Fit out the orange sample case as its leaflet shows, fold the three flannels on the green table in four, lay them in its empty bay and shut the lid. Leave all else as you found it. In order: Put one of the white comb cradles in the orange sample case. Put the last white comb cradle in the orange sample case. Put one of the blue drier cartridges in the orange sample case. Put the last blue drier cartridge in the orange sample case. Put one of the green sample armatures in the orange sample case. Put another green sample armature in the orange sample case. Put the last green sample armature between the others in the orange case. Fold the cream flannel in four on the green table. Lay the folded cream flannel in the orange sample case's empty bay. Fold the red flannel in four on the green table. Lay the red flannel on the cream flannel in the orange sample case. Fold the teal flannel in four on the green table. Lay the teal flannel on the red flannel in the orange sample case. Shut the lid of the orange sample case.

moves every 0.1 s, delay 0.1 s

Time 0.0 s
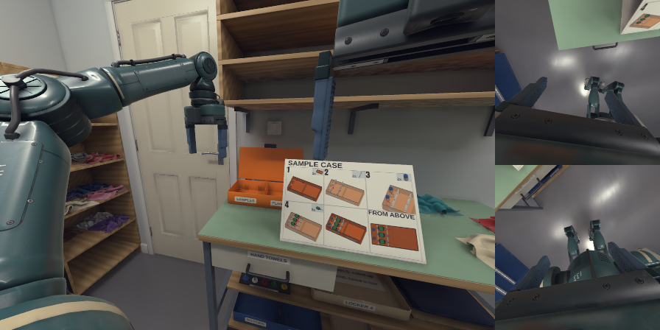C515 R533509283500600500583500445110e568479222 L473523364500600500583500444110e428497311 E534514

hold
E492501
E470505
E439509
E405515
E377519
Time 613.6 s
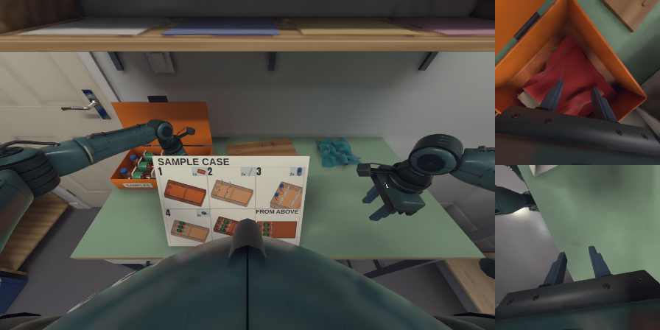C548 R588609305500600500509500600042e635543247 L442634366521597512555499416053e399558295 E500548

hold
L500500500
L500501500
L500503500
L500506500
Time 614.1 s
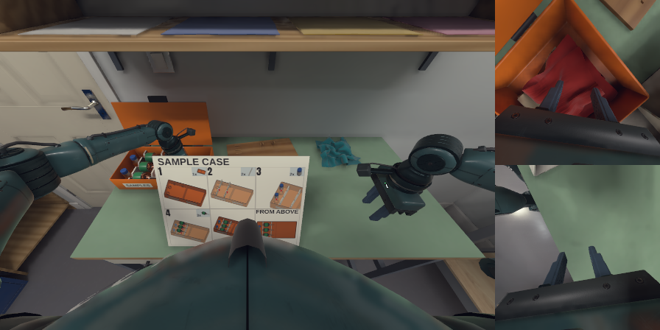C548 R588609305500600500509500600042e635543247 L442634366521597512555499416053e399558295 E500548

L501507500
L501507500500500501503e503499502
L500506500
L500505500500500500497
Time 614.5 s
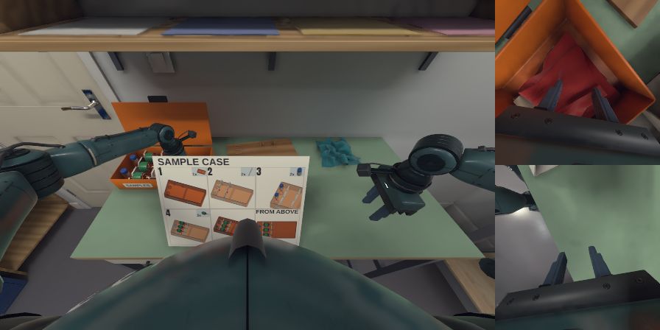C548 R588609305500600500509500600042e635543248 L442637366520597512555499416056e400558296 E500548

hold
hold
hold
hold
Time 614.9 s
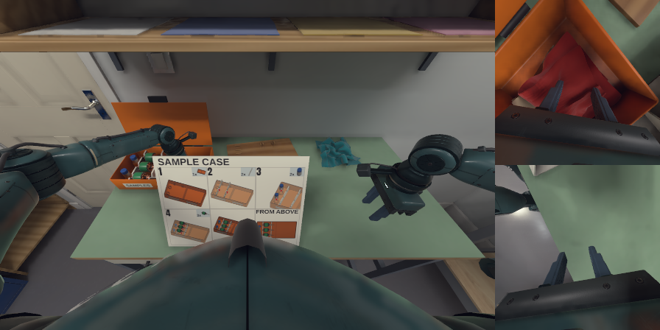C548 R588609305500600500509500600042e635543248 L442638366521597512555499416053e400559296 E500548

L500503499
L500504499499501499503
hold
hold
L499502500500500500497
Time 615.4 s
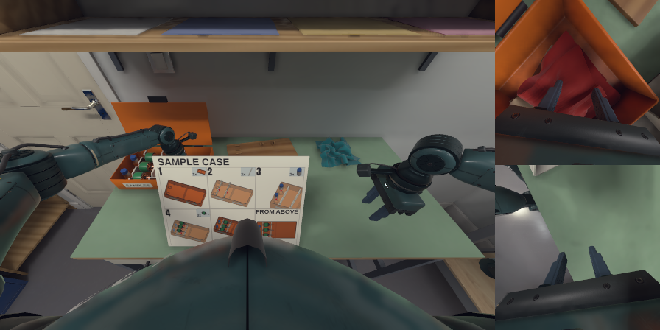C548 R588609305500600500509500600042e635543248 L442639366522597511554497416056e400559296 E500548

hold
hold
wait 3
L500501501500500501503
L499501501
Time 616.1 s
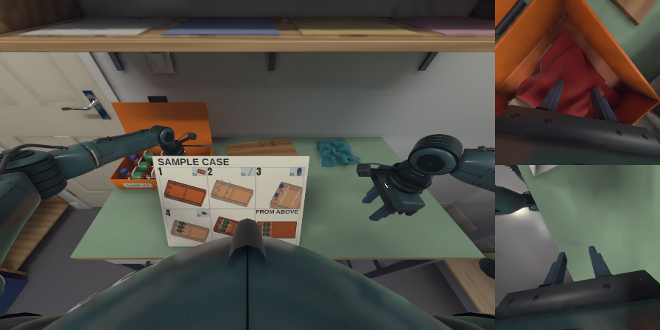C548 R588609305500600500509500600042e635543248 L442639366522597511554497416053e400560296 E500548

hold
L499500500500500500497
L500500500
L500500500500500500490
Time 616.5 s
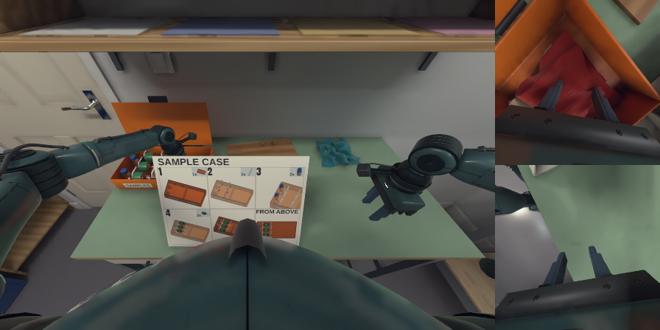C548 R588609305500600500509500600042e635543248 L442639366521597511554497416053e400559296 E500548

hold
L500501500500500500510
hold
hold
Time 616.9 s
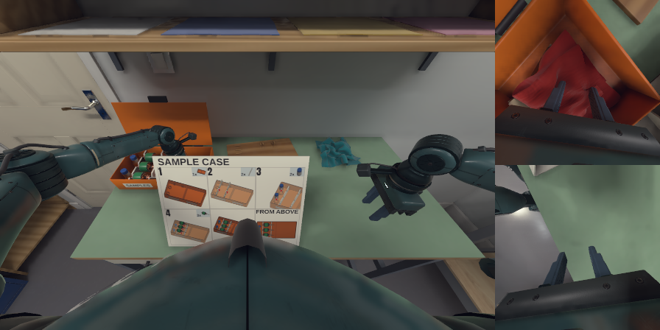C548 R588609305500600500509500600042e635543248 L442639366521597511554497416054e400560296 E500548

hold
L502499499500500500505
L503498498500500499510
L503498498
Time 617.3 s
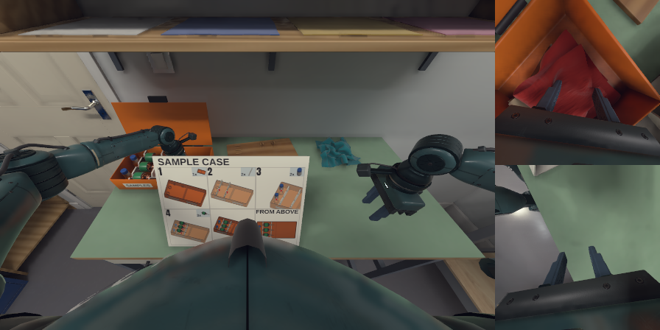C548 R588609305500600500509500600042e635543247 L442639365522597511554497416064e400559296 E500548

L502500498501500500506
L502500498
L502500497501500501505
L501500497
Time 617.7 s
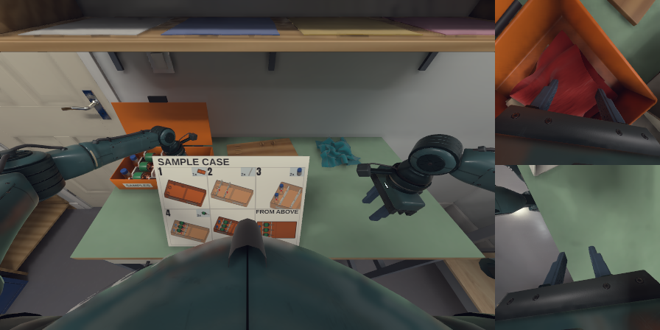C548 R588609305500600500509500600042e635543248 L443639364522597512554498416075e399559295 E500548

L501500497500500500505
L501500498500500500500
L502501498500500500505
L502501497
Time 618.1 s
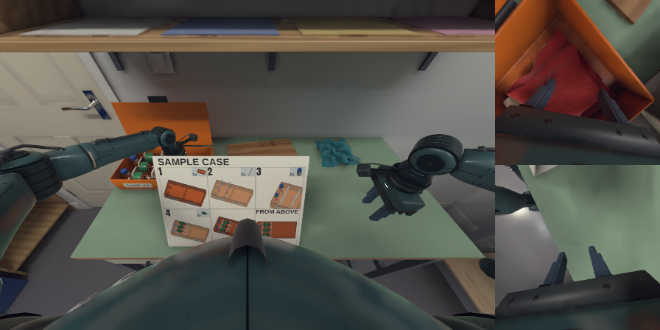C548 R588609305500600500509500600042e635543248 L444639363521597512554499416085e399559295 E500548

hold
L501500498501500500500
hold
hold
